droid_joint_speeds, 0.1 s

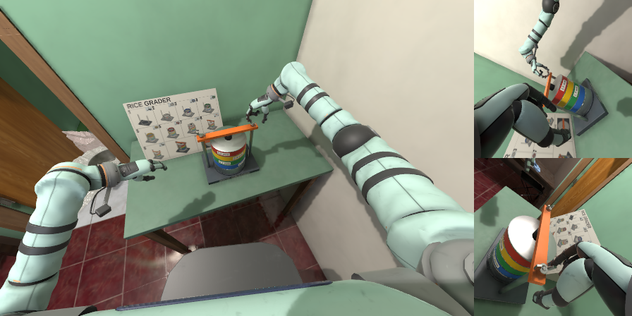R joints 68 31 -34 50 114 -94 -29, 609 -137 249, 0 1 -100, 22 98 1, 31, tips 13 9 104, 12 70 105, 6 36 62. L joints 2 38 5 129 93 -80 -18, 391 220 236, 38 -20 -90, -40 84 -36, 22, tips 13 -15 104, 13 -64 105, 6 -37 63. Torso joints 329. Base. Head -5 49. Camera 95 -6 671, 61 -6 -79, -9 -100 1

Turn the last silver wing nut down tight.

[-0.12, 0.01, -0.05, 0.33, -0.09, 0.11, 0.19, 0.67, 0.000, 0.030, 0.000, -0.001, 0.027, 0.002, 0.000, 0.000, 0.000, 0.00, 0.00, 0.00, 0.00, 0.00, 0.00, -0.01, 0.72, 0.000, 0.000, 0.000, 0.000, 0.000, 0.000, 0.000, 0.000, 0.000, 0.000, 0.000, 0.000, 0.00, 0.00, 0.00]
